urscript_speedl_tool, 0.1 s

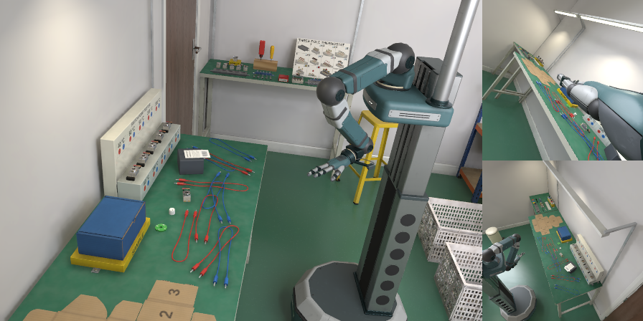R 398 866 1475, -38 88 -29, -75 -48 -46, 37, tips 67 95 80, 27 143 97, 4 151 104. Base. Camera 1824, 4 47 88, 100 -8 0

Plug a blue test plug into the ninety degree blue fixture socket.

speedl(in_tool([0.000, 0.000, 0.000, 0.00, 0.00, 0.00]), a=5)
rq_move(183)
set_thumb([-0.011, -0.027, 0.035])
set_index([0.006, -0.027, 0.028])
set_middle([0.005, -0.157, 0.093])
set_base([0.000, 0.000, 0.00])
